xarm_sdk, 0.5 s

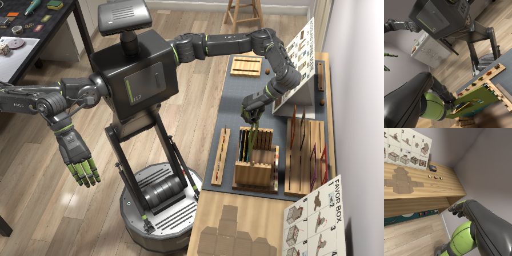R 374 -344 383, 0 0 -100, 100 0 0, 96, tips 15 -12 123, 21 106 124, 4 106 125, -13 107 122, -28 104 102. L 456 240 298, 11 -10 -99, 68 74 1, 0, tips 14 -38 125, 23 -49 125, 6 -53 125, -10 -42 59, -22 -40 54. Base. Camera 1189 -407 1332, -59 32 -74, 54 84 -7
right.set_servo_cartesian([373.9, -343.7, 382.9, -179.9, -0.1, 90.0])
right.set_gripper_position(850)
right.move_thumb(14.9, -12.0, 123.1)
right.move_index(21.1, 105.6, 124.2)
right.move_middle(3.9, 106.3, 125.3)
right.move_ring(-12.5, 106.7, 121.6)
right.move_little(-28.2, 104.4, 102.2)
left.set_servo_cartesian([455.8, 239.9, 297.9, 179.6, 8.6, 137.3])
left.set_gripper_position(0)
left.move_thumb(14.4, -37.5, 124.7)
left.move_index(23.3, -49.4, 125.3)
left.move_middle(5.9, -52.6, 125.3)
left.move_ring(-9.8, -41.8, 58.7)
left.move_little(-21.6, -40.5, 53.6)
base.move(0.0, 0.0, 0.0)

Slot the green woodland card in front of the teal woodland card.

right.set_servo_cartesian([373.6, -342.9, 383.1, -179.9, 0.0, 90.0])
left.set_servo_cartesian([454.8, 240.2, 287.2, 179.8, 8.3, 136.7])
left.set_gripper_position(3)
left.move_thumb(16.1, -45.5, 122.3)
left.move_index(23.5, -49.9, 125.0)
left.move_middle(5.7, -50.8, 124.2)
left.move_ring(-9.8, -41.9, 58.5)
left.move_little(-21.2, -40.0, 54.2)
